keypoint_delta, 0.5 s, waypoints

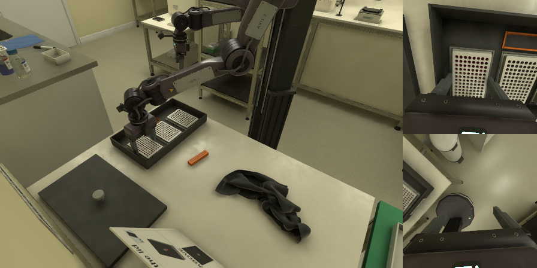R -108 529 1095, -7 100 -1, -21 0 98, 110. L -219 642 640, 1 100 0, 62 0 79, 80. Base. Camera 671, 0 67 74, 100 0 0

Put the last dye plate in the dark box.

L500500499510499514491500491 B500500500
